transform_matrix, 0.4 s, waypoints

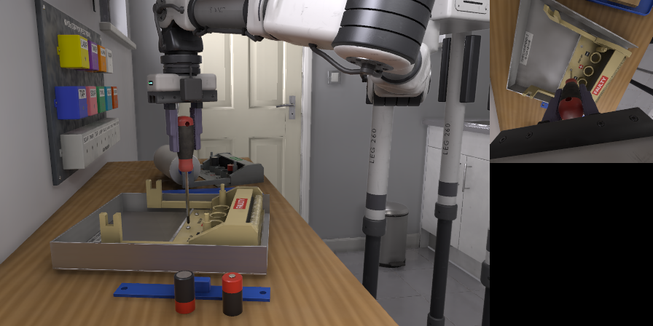R 630 -113 180, -1 0 -100, -100 -9 1, 31. Base. Camera 861 565 278, -45 -87 -19, -89 46 -1
matrix: 0.090 -0.996 -0.009 0.630 -0.996 -0.090 -0.002 -0.113 0.002 0.010 -1.000 0.180; gripper: 0.031
base: 0.000 0.000 0.000

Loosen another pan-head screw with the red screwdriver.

matrix: -0.754 -0.657 -0.006 0.631 -0.657 0.754 -0.002 -0.116 0.006 0.002 -1.000 0.180; gripper: 0.021
